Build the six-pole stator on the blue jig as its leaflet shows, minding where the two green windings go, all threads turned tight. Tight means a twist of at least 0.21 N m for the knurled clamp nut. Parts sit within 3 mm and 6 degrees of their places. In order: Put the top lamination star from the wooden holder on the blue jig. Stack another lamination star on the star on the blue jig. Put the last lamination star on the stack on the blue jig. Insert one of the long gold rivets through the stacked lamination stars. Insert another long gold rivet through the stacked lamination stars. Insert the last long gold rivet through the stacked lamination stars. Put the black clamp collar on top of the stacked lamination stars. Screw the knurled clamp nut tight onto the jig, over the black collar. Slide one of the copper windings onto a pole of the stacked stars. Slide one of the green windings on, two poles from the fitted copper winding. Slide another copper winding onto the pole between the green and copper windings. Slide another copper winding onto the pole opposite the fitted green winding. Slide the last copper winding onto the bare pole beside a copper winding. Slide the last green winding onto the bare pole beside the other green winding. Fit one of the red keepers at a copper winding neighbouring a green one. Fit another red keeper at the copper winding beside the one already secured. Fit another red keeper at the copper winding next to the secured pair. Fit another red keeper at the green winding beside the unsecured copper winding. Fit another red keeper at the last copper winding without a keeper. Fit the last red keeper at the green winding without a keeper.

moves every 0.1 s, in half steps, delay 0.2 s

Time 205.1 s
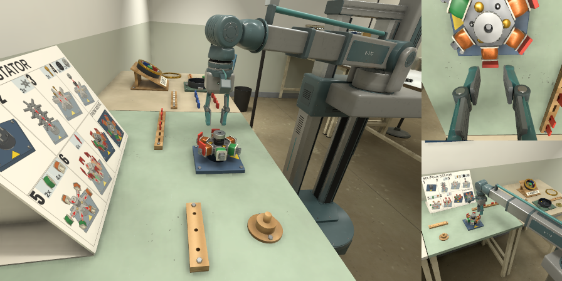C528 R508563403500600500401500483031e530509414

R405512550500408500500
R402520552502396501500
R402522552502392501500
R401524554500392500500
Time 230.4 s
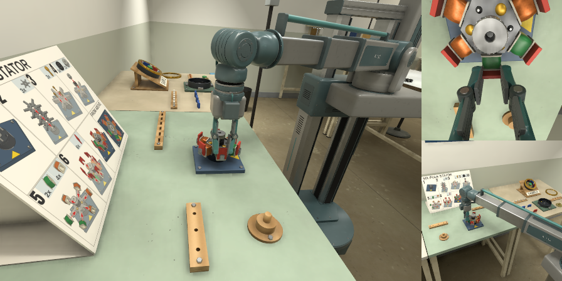C528 R513570375500600499599500514023e533514389

hold
hold
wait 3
R500486500
R499470502
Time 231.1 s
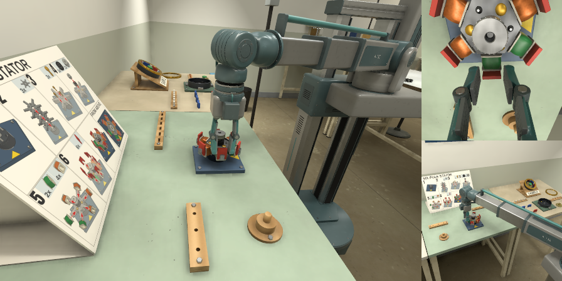C528 R513570375500600499599500514031e533514389

R499446508
R498426519500500500540
R495412540500500500540
R492408562500500500540
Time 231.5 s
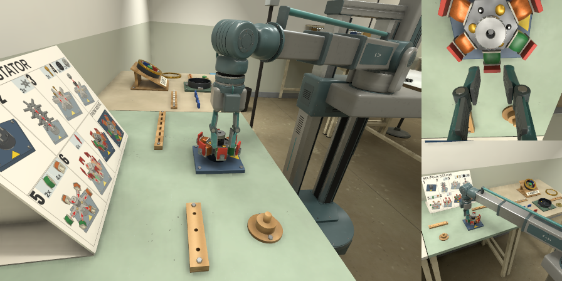C528 R512565375500600499599500514031e533511390

R488416585500500500540
R484426598502500501540
R485442601502500501540
R485458596503500499530
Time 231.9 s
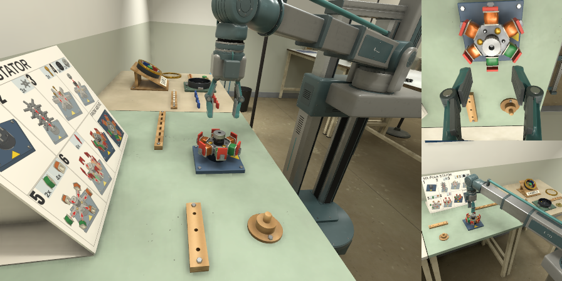C528 R511550386500600499599500514059e532498398

R489474578
R492488556
R495498531
hold
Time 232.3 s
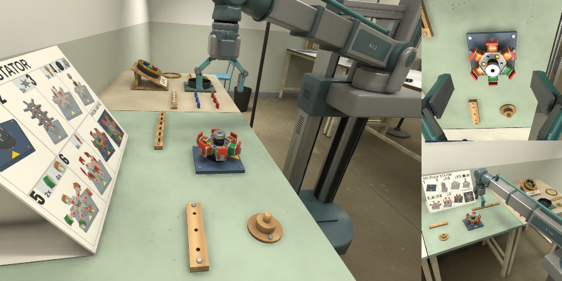C528 R509542402500600500599500514096e531490412

R498500504
hold
hold
hold
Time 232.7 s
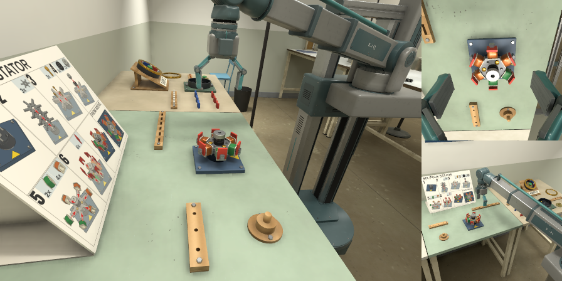C528 R508542404500600500599500514096e530490415

hold
hold
hold
hold
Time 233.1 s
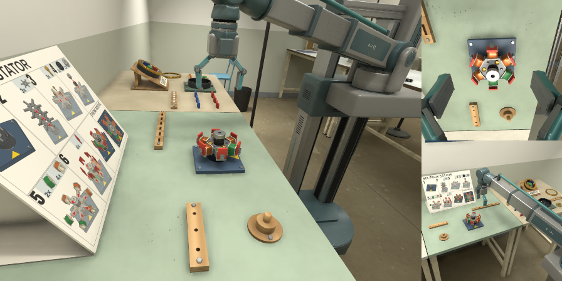C528 R508542404500600500599500514096e530490415

hold
hold
hold
hold
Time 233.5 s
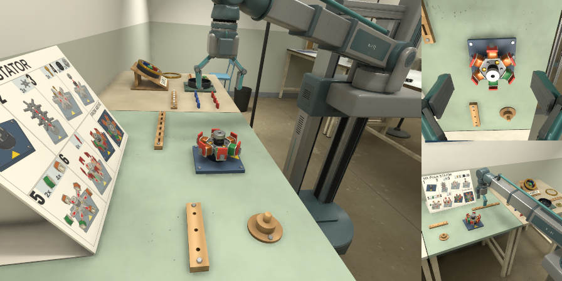C528 R508542404500600500599500514096e530490415

done
